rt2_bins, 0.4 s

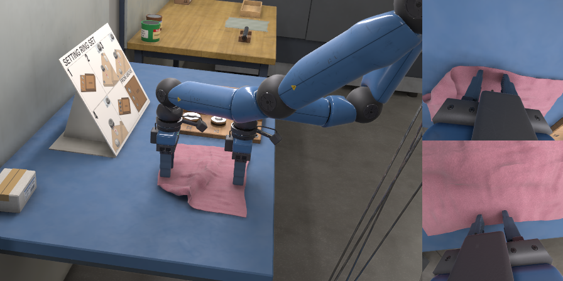R 452 32 18, 0 0 -100, 35 -94 0, 43. L 638 102 17, 0 0 -100, 35 -94 0, 43. Base. Camera 44 1212 722, 35 -83 -44, -90 -42 8

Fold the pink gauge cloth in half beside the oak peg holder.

0 128 128 126 128 128 128 138 128 128 127 128 128 128 139 128 128 128
